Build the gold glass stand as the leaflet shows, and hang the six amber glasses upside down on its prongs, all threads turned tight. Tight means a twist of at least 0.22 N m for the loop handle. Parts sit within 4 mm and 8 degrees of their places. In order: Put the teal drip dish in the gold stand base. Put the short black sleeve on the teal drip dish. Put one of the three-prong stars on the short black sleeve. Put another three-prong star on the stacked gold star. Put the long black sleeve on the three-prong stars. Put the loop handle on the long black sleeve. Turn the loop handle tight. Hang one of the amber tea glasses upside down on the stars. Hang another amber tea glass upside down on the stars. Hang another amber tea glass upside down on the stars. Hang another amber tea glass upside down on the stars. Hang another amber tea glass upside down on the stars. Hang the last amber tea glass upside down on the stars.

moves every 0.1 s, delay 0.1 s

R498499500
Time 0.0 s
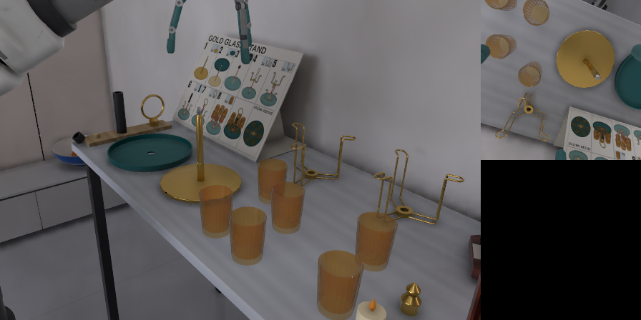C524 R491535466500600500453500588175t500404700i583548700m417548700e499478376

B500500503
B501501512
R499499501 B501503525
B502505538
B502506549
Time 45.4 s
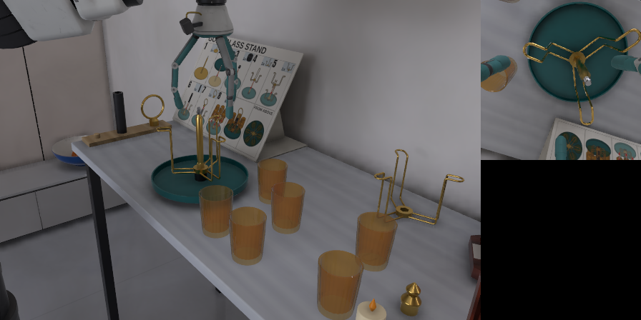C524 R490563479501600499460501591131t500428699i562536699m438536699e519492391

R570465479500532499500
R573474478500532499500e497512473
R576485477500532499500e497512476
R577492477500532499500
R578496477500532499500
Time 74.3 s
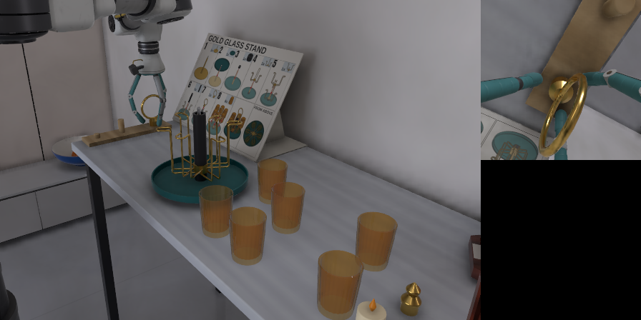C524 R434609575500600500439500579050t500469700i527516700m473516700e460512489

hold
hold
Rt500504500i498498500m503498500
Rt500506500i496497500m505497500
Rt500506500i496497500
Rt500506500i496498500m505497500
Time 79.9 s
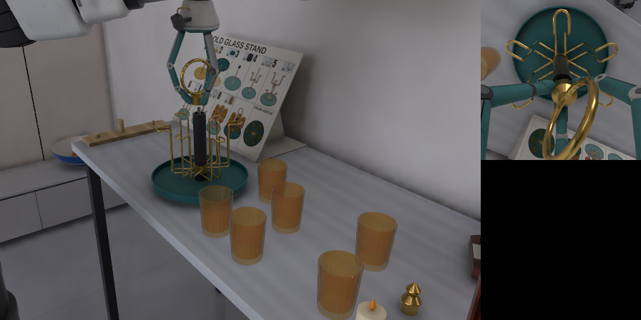C524 R478565482498600503439497579020t500486698i517511699m486509699e519493398

R500506499
R499506499
R499506499
R499505500
Rm536484483
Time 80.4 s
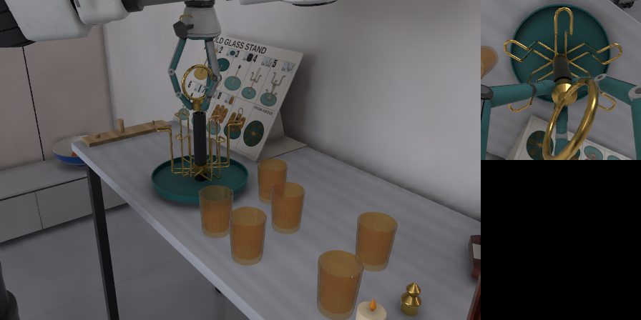C524 R479568482498600504438496578020t500487698i517511699m486509699e520494397

hold
hold
R498499499500510500500
R498498498500521500500
R497499498500539500500e500498495
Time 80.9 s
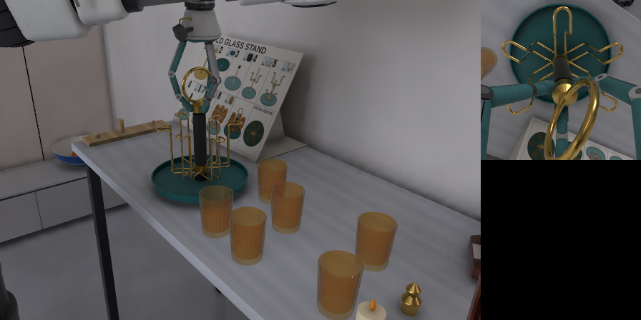C524 R479569482498600504442496581020t500487698i518510699m487510699e520495397

R497499497500553500500t501522492i463480481
R496499498500564500500
R495499498500570500500
R495499499500571500500e500499503
R495499499500569500500t501521492i462481481e499495505
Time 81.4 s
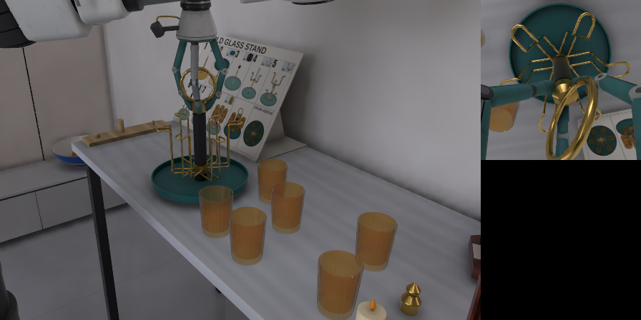C524 R478569482501600504515496599020t500487698i518510699m487510699e519494397

R496498500500557500500e499496505
R497498500500543500500t501521493m534482483e500499502
R498499500500525500500
hold
hold
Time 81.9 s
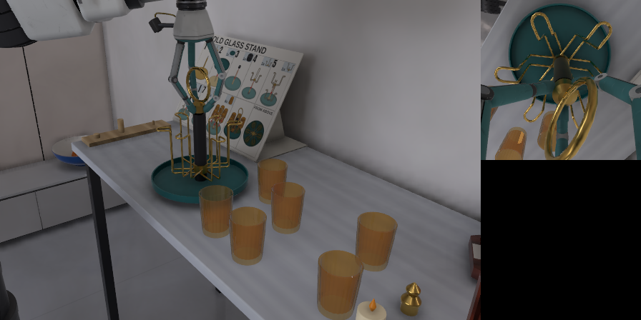C524 R477569482503600502572496569020t500487699i518510699m487510699e519492400

hold
Rt501521492i461482481
hold
Rt501511497i480490493m518491493
R499499499500501499500t500500501i500499500m501500500
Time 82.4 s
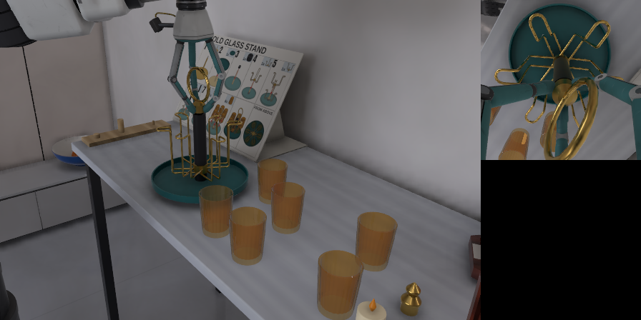C524 R477569482503600502573496568020t500487699i517511699m487509699e519492400

Rt500499500i501500500m500501500
Rt500499500i501501500m499501500
R498499500500500500500t500498499i501501499m499501499
Rt500498500i501501500m498501500
Rt500490500i507504500m492504500
Rt500486500i509505500m489505500
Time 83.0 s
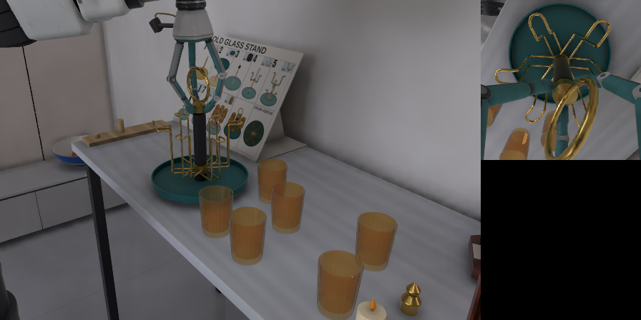C524 R477569482503600502574496568027t500483699i521512699m484511699e519492400

Rt500489500i506504500m491504500
Ri501501500
Ri499499500
hold
hold
Rt500499500
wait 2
R499490499t500494500i505503500m494503500
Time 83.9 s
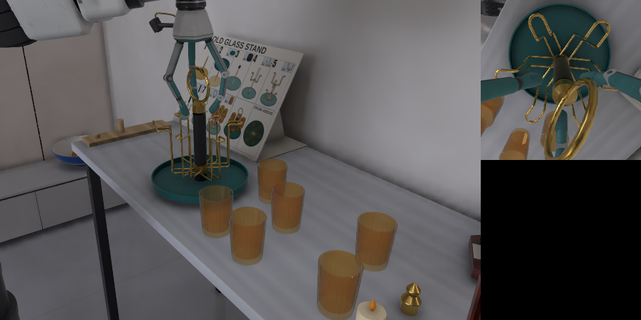C524 R477569482503600502574496568050t500469699i528516699m474516699e519492400

R499480499t500488500i510506500m489506500
R499468499t500484500i514508500m486508500
R499461499t500484500i515508500m485508500
R498457500i510506500e498486496
R498456499500499500500e497484496
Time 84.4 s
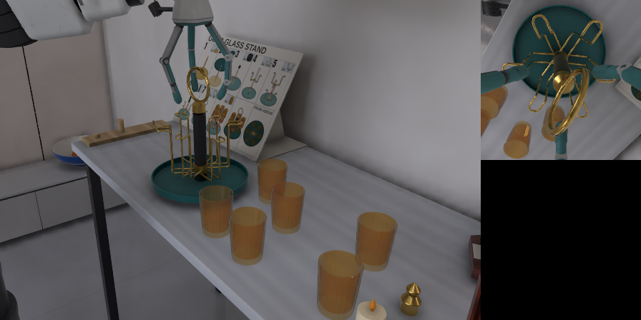C524 R477559481503600503574496568089t500448699i544525699m456526699e519490400

R498454499
R498456499500497500500
R499464500499488500500
R499474501499477500500
R499485501498465500500
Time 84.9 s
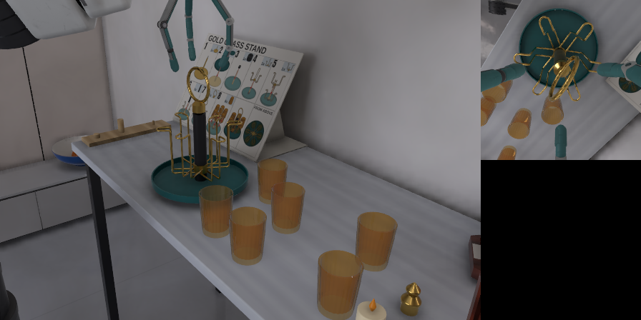C524 R477543481503600503569496573095t500446699i547527699m453527699e518483400

R499491501498456500500
R500495501498452501500e500502501
R500498502498450501500
R500504501498453501500
R499512501498458500500
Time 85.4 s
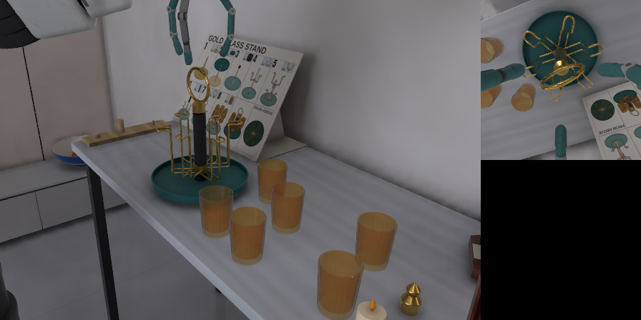C524 R478540482501600501515499599095t500446699i547527699m453527699e517483401

R499523501499470500500
R499533500500482500500
R499534500
R499530499
R498519500
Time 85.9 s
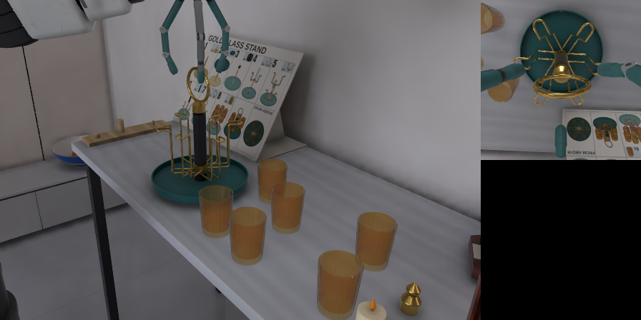C524 R478551482500600500481500598095t500446699i547527699m453527699e518488401

hold
hold
hold
hold
R499499499499500500500
R499499499499500501500
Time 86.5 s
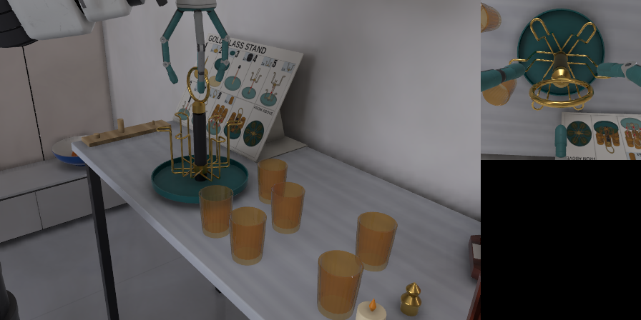C524 R478555483500600501481499598095t500446699i547527699m453527699e519490401

R499501499501500504500
R501504498503500509500
R508509496506500518500
R516513493508500525500
R521514492509500527500
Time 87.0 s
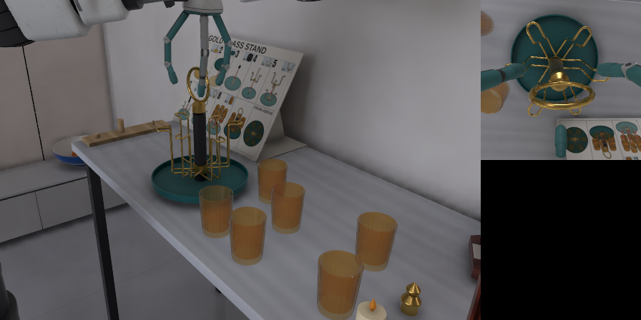C524 R478557482488599503481494598095t500446699i547527699m453527699e519492397

R521512492509501524500
R514507495
R506502498504501508500
hold
hold
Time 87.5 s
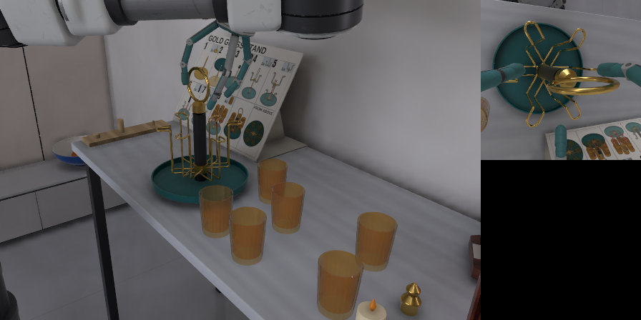C524 R483560481463592513485481597095t500446699i547527699m453527699e518501381

hold
hold
R501500504499499499500
R505500509499498499500
R513500514499497500500
R520499515500497500500
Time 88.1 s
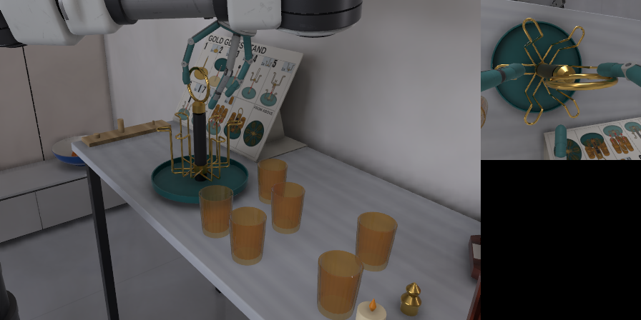C524 R484560482463592512484481597095t500446699i548527699m453527699e518501382

R527499510500495500500
R530499502500494500500i497501500
R527499492500492500500
R522499484500491500500
R512499478500488500500i497499500
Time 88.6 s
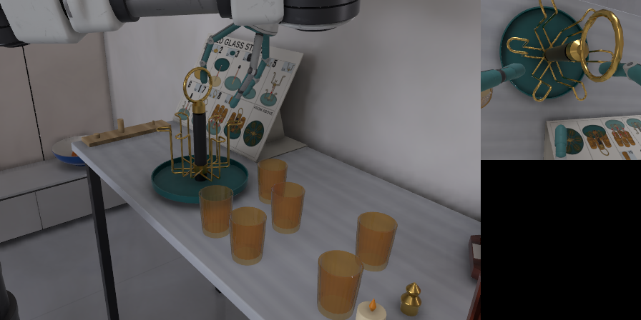C524 R494561484462592509476481595096t500446699i548529699m453527699e519500386

R501499476500487500500i497498500
R488498479500485500500i497496500
R479498485500483500500
R471498496500482500500i501496500
R467499508500480500500i503497500
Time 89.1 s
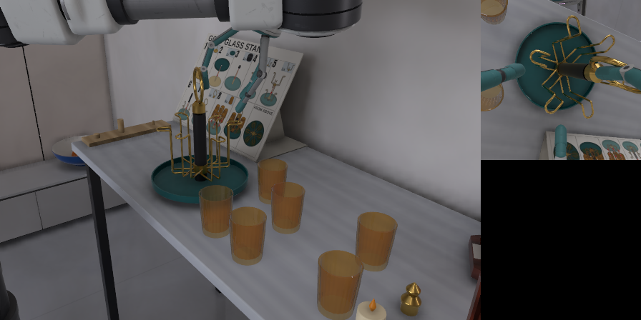C524 R492561476461592501456481588092t500446699i542526699m453527699e519501384

R469500521500479500500i505499500
R473500531500478500500
R482500539500478500500i504503500
R491499542500477500500i503504500
R503499541500476499500i503505500
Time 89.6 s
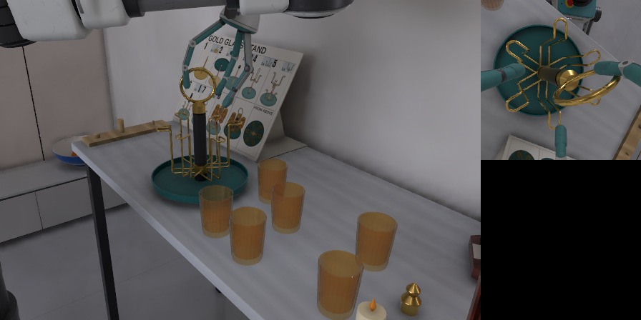C524 R484561485462592490434481573094t500446699i547523699m453527699e520498399

R511499536500475499500i501505500
R518498526501474500500
R521499516500474500500i496503500
R520499503500473500500i495501501
R514499493500472500500i495498501
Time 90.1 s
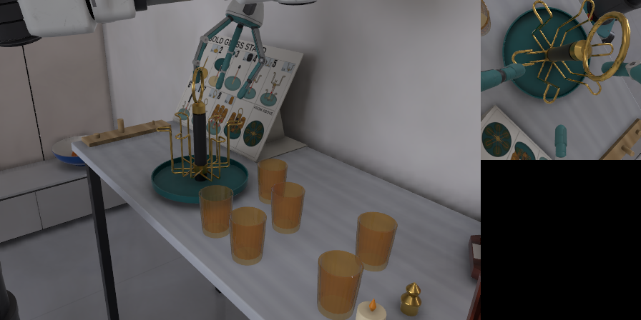C524 R490561496468592477413481545098t500446699i550532699m453527699e518496420

R503499484500471500500
R493499479500471500500i497494500
R480499479500470500500i500494500
R468499482500470500500i503495500
R459499490500469500500i504498500
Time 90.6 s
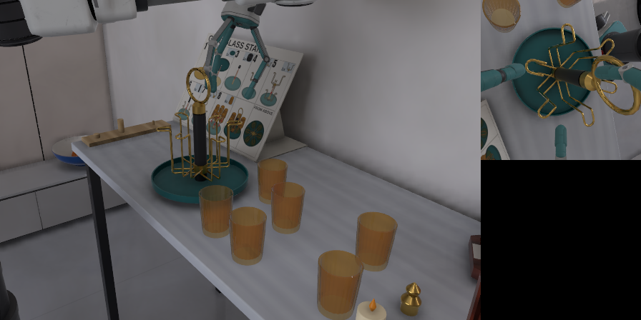C524 R490561490479592466402480508092t500446699i543526700m453527699e517497423

R453499499500469500500
R453499510500469500500i503503499
R456499519500470500500i503504499
R464499526500470500500i502505499
R474499530500471500500i500505500
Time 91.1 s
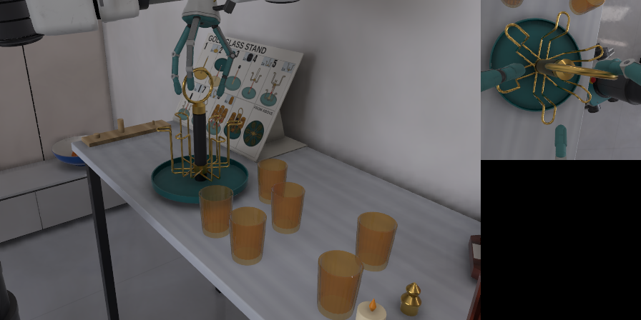C524 R474561491495592460408480466095t500446699i549524699m453527699e514496434

R487499529500471500500
R498499524500471500500
R507499514500471500500i496500500
R513499503500471500500i496498500
R515499490500471500500i497496500
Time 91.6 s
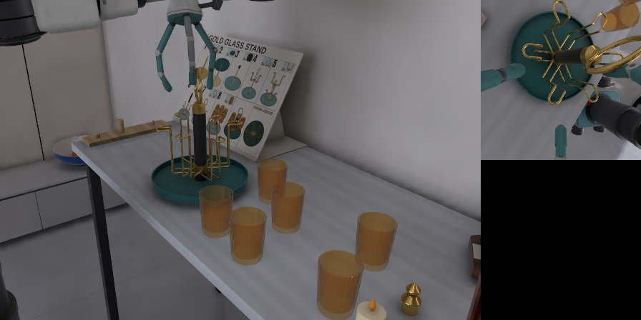C524 R472561501511592461429480432097t500446699i548532699m453527699e507497448

R513499478500472500500i499494501
R506499468500472501500i502495501
R497499461500473501500i503497500
R485499460500474500500i504500500
R475499462500475500500
